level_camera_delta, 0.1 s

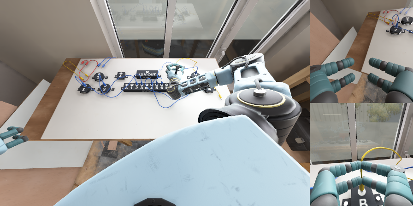R 134 479 542, 13 5 99, 99 0 -13, 0, tips 19 -5 109, 19 5 108, -19 7 108, -19 -6 108. L -546 393 88, -40 62 67, 92 23 32, 26, tips 19 21 109, 19 -21 109, -19 -21 109, -19 21 109. Base. Head -30 61. Camera 575, 0 88 48, 100 0 0

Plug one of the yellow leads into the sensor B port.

R499511499499500500500t500513488i500481482m500483483r500517483 L500500500500500500499t500500500i500500500m500500500r500501500 B500500500 E500500
